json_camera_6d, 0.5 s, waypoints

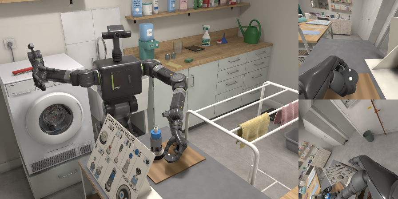R -518 -112 1402, 90 34 -26, -43 70 -57, 96, tips 15 -12 123, 21 106 124, 4 106 125, -13 107 122, -28 104 102. L 106 279 1309, -47 88 -8, -68 -30 67, 34, tips 15 -13 124, 15 -79 126, 6 -44 63, -10 -41 57, -21 -41 52. Base. Camera 902, -3 -90 -43
{"right": {"position": [-0.518, -0.112, 1.402], "rotation": [0.013, -0.629, -0.777, -0.430, 0.698, -0.573], "gripper": 0.096, "thumb": [0.015, -0.012, 0.123], "index": [0.021, 0.106, 0.124], "middle": [0.004, 0.106, 0.125], "ring": [-0.013, 0.107, 0.122], "little": [-0.028, 0.104, 0.102]}, "left": {"position": [0.106, 0.279, 1.309], "rotation": [-0.563, -0.375, -0.736, -0.678, -0.301, 0.671], "gripper": 0.034, "thumb": [0.015, -0.013, 0.124], "index": [0.015, -0.079, 0.126], "middle": [0.006, -0.044, 0.063], "ring": [-0.010, -0.041, 0.057], "little": [-0.021, -0.041, 0.052]}, "base": [0.000, 0.000, 0.000]}

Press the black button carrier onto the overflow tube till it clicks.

{"right": {"position": [-0.518, -0.113, 1.402], "rotation": [0.014, -0.630, -0.776, -0.431, 0.697, -0.573], "gripper": 0.096, "thumb": [0.015, -0.012, 0.123], "index": [0.021, 0.106, 0.124], "middle": [0.004, 0.106, 0.125], "ring": [-0.013, 0.107, 0.122], "little": [-0.028, 0.104, 0.102]}, "left": {"position": [0.072, 0.155, 1.307], "rotation": [-0.660, -0.426, -0.619, -0.507, -0.355, 0.785], "gripper": 0.020, "thumb": [0.017, -0.036, 0.121], "index": [0.017, -0.056, 0.121], "middle": [0.006, -0.045, 0.062], "ring": [-0.010, -0.043, 0.056], "little": [-0.022, -0.042, 0.050]}, "base": [0.000, 0.000, 0.000]}
